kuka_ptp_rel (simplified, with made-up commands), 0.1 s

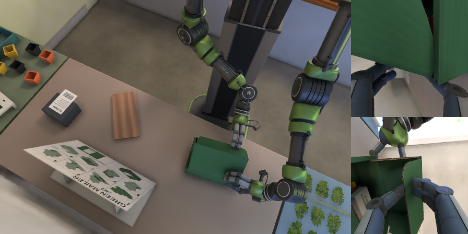R joints -64 -8 81 -62 -59 91, 446 58 1020, 99 1 14, -14 0 99, 4, tips 0 -9 145, 12 11 146, -12 12 147. L joints 4 22 52 29 -75 -113, 569 72 958, -10 -92 -38, 19 36 -91, 49, tips 0 33 146, 12 -33 146, -12 -33 146. Torso joints 826. Base. Camera 820 -75 1936, -42 -13 -90, -30 95 1

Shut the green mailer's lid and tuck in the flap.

R: PTP_REL {A1 0.57, A2 -0.24, A3 2.14, A4 4.86, A5 -1.46, A6 -3.81}
R: GRIP(6.5)
R: SET_thumb({thumb_x 0.0, thumb_y -1.8, thumb_z -0.1})
R: SET_index({index_x 0.0, index_y 1.2, index_z -0.1})
R: SET_middle({middle_x 0.0, middle_y 1.7, middle_z -0.1})
L: PTP_REL {A1 -0.05, A2 -0.38, A3 0.64, A4 0.01, A5 0.28, A6 -0.15}
L: GRIP(48.3)
